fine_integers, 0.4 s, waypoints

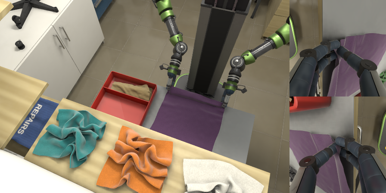R 314 -166 37, 50 0 -86, -86 1 -50, 0, tips 0 -4 146, 12 4 148, -12 5 147. L 312 163 36, 51 1 -86, 86 2 51, 0, tips 0 6 146, 12 -4 147, -12 -4 149. Base. Camera 968 38 1183, -42 -24 -88, -38 92 -8
31420,-16627,3721,-19089,19378,-5196,0,0,-444,14593,1152,432,14777,-1152,539,14699,31250,16299,3638,19068,19410,5274,0,0,585,14629,1151,-442,14737,-1151,-435,14859,0,0,0

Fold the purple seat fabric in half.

35043,-16627,7272,-19089,19532,-5019,0,0,649,14094,1151,-586,14271,-1151,-276,14315,34797,16276,7216,19096,19592,5069,0,0,-521,14128,1152,485,14318,-1151,666,14360,-22,-3,0
